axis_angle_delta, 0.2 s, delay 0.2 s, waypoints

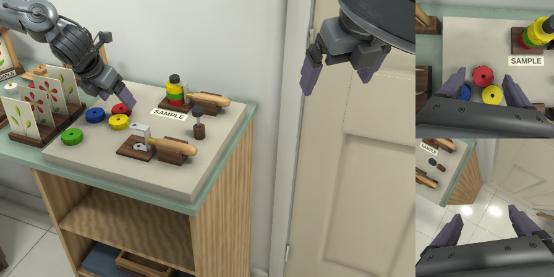R 364 -490 1148, 31 20 -93, 61 -79 3, 94. L 456 37 943, 44 -8 -89, -18 -98 0, 76. Base. Camera -272 -550 1514, 71 34 -62, 39 -92 -5

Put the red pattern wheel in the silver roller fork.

right position: 0.0 0.0 0.0
left position: 0.5 0.0 -2.9; rotation: 0.04 0.03 1.00 1.7
base: 0.0 -0.1 0.0
